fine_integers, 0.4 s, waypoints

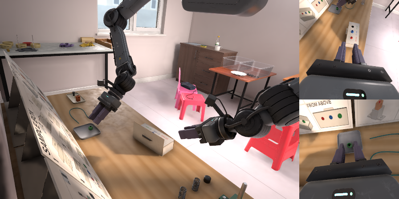R 464 -229 851, 73 -7 -68, -10 -100 0, 29. L 366 151 938, 1 -83 -56, -100 -1 -1, 24. Base. Camera 861 403 1285, -70 -59 -41, -68 73 9
46357,-22939,85111,28401,-1364,12343,2946,36550,15069,93805,16369,-16318,8779,2367,0,0,0

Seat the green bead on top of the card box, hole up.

48302,-23060,82791,28436,-1238,12443,2946,36511,15057,93788,16412,-16396,8682,2367,26,61,-1
